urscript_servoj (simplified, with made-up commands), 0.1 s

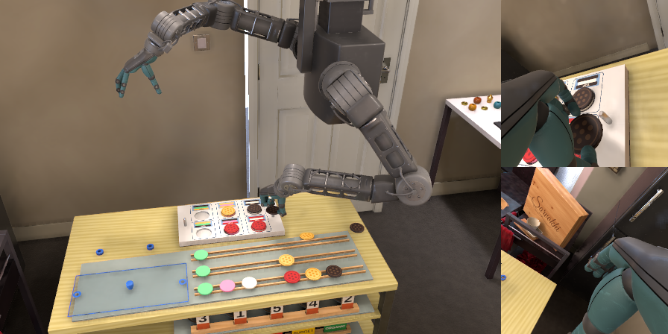R joints 107 18 -92 80 -108 79 -116, 636 -9 488, 0 0 -100, 100 0 0, 96, tips 15 -12 123, 21 106 124, 4 106 125, -13 107 122. L joints -41 26 -10 136 36 -60 -42, 228 147 77, 0 1 -100, -49 87 1, 27, tips 16 -19 107, 16 -77 108, 6 -43 66, -10 -41 59. Torso joints 565. Base. Camera 512 1425 1095, -13 -83 -54, -99 16 -1
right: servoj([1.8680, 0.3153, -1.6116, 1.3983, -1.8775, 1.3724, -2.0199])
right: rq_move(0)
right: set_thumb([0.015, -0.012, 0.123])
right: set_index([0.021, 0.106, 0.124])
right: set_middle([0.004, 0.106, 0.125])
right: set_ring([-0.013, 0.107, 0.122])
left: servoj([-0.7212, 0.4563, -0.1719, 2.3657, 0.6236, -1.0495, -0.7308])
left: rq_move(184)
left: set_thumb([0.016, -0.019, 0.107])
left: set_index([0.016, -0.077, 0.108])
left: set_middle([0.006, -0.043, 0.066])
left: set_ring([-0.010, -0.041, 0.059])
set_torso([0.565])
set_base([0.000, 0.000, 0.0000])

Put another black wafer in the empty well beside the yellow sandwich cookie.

right: servoj([1.8677, 0.3149, -1.6113, 1.3973, -1.8772, 1.3717, -2.0202])
left: servoj([-0.5216, 0.3929, -0.2363, 2.2618, 0.6049, -1.1369, -0.7018])
left: rq_move(224)
left: set_thumb([0.016, -0.021, 0.106])
left: set_index([0.016, -0.073, 0.107])
